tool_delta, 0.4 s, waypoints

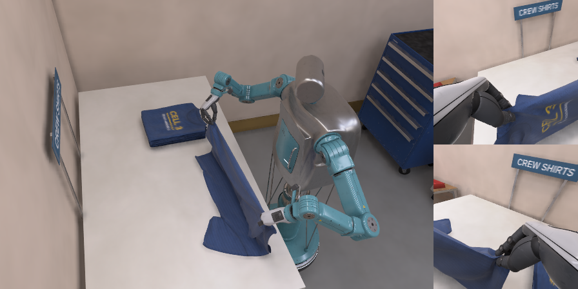R 18 1196 1387, 22 88 -41, -93 7 -35, 0, tips 13 35 125, 25 45 124, 4 50 126. L 233 1189 811, -11 88 46, 94 -7 34, 0, tips 14 -34 125, 20 -49 125, 4 -49 125. Base. Camera 2258, 3 70 72, 100 -4 0

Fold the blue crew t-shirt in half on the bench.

R489531522502494501500t504523492i495491496m501493496 L488469523498494499500t504476492i500514494m501507496
